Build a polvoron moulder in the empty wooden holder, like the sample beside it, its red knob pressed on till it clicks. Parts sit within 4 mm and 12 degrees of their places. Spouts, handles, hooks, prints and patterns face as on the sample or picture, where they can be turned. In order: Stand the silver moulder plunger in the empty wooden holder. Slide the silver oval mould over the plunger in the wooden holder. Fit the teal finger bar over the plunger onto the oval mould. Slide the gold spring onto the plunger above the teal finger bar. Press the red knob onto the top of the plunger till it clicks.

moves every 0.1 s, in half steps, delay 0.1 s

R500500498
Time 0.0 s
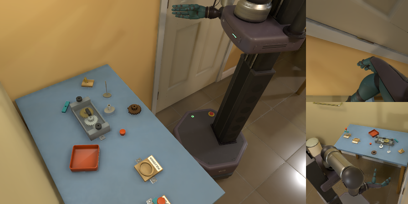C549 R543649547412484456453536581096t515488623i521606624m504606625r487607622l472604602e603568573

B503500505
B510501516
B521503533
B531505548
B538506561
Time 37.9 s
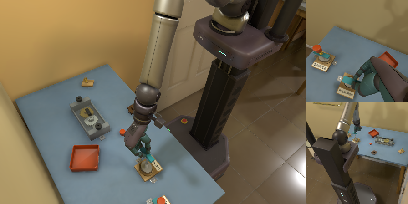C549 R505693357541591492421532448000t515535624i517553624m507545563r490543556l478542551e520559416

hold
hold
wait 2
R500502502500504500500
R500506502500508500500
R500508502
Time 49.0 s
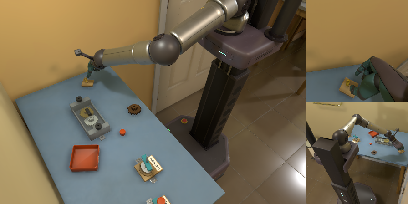C549 R430708477458591498495500600017t515525624i516569626m506544574r490540566l479539560e517616408

R480546500500502502500t500501500i500499500m500499500r499500500l500499500
R480544500t500505499i500495499r500500499l500500499
R484536500t500499500i500501500m500500501r500500501l500500501
R490522501t500503500i500496500
R494512501t500502501
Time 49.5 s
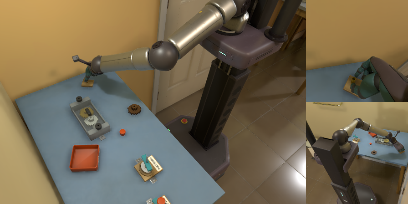C549 R426717477457590498496500600010t515529624i516565625m506543574r490540566l478539559e517625411

R498504502t500503500i500496500
R500502502t500504500i500495500r500500499
Rt499505500i500495500
Ri500495500
Rt500502500
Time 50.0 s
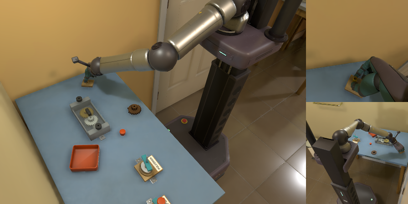C549 R425718477457590498496500600003t515534625i516559626m506543575r490540566l478539560e517627413

Rt501503499i501496499m500500499l501500499
R502496500t501508497i501492497m500500497r500501498l501500497
R502482500t501511496i502489496r500500497
R504464497m500500497r500500497l501500497
R517456478500498500500t501512496i502489496m500500497r500500497l501500497
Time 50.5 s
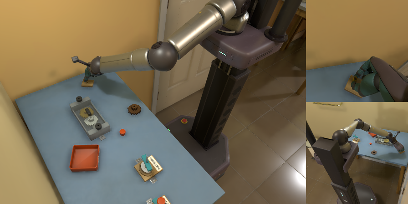C549 R425716477457590498496500600001t515535624i516557625m506544572r490540564l479539557e517626412

R534458454t501511497m500500497r500500497
R554466424500496500500m500500497r500500497l500500498
R568472405500496500500m500500497r500500497l500500498
R575474394500486500500
R578478393500478500500m500500497r500501498l500501498
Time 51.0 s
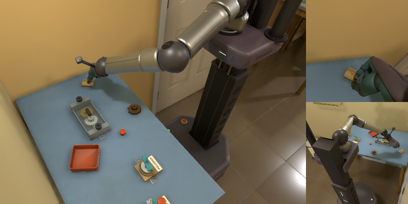C549 R435709464457590497494500600001t515535624i516557625m507544567r490540559l479539554e525618401

R575476394500472500500
R575478394500472500500m500500497r499501498
R577476395500476500500
R578478393500478500500m500501498r500501499l500501499
R576476392500480500500
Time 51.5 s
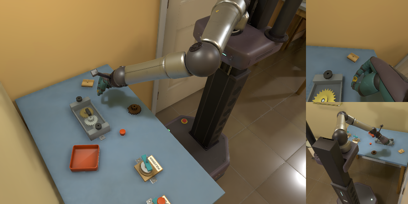C549 R451704440458590489475500597001t515535624i516557625m507544564r490541557l479540552e544608387

R576478392500482498500
R575478394500482498500r499501499l500501499
R575478394500482500500
R575476394500482500500e619498486
R575476394500482500500
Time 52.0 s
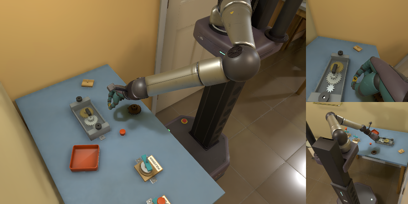C549 R468699416460590484462499592001t515535624i516557625m507545563r490542556l478542551e568603379

R576476392500482500500
R575478394500480500500
R575478394500480500500
R573476394498478500500
R573476394498474500500
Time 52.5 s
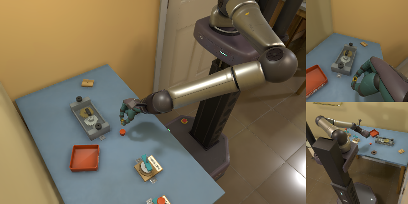C549 R484694392463590479449499586001t515535624i516557625m507545563r490542556l478542551e593602379

R575476394500472500500
R576476392500474500500
R576476392500482500500t502512496r500501500
R571478400500488498500
R563484413
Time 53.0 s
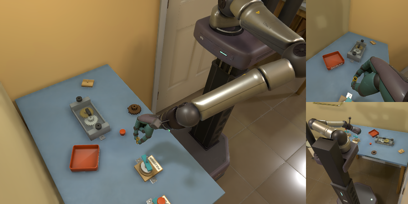C549 R501689368467590473435499576001t515535624i516557625m507545563r490543556l478542551e610600383

R544502439
R524520465498498500500
R509522489
hold
hold
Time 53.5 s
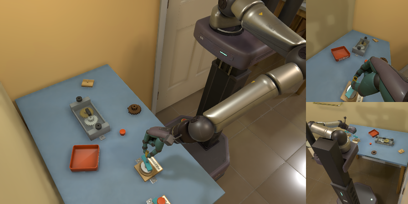C549 R508690357468591472433500574001t516535624i516557625m507545563r490543556l478542550e616603385

R500498502
R500498502
hold
hold
R500498504
hold
R500498504
R500498504
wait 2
R501502506
R503506508
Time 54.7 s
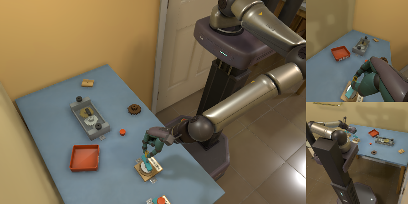C549 R508691357468590471433500574001t516535624i516557625m507545563r490543556l478542550e615603385

R503512508
R503516506e502518502
R502526504e500524502
R502534504e496534502
R500540504
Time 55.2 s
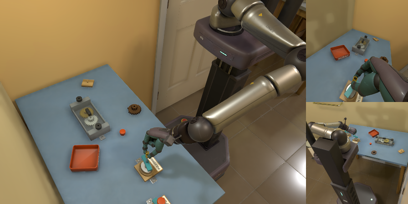C549 R508694358468590472433500574001t516535624i516557625m507545563r490543556l478542550e616606386

R500540504
R500534504
R502524502
hold
R502504502
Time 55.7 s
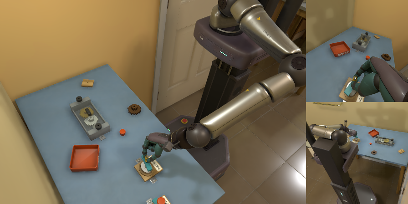C549 R508702358468590472433500574001t516535624i516557625m507545563r490543556l478542550e614612386

hold
hold
hold
Rt501508498i501492498
Rt500503499i500497499
Rt500499500i500501500
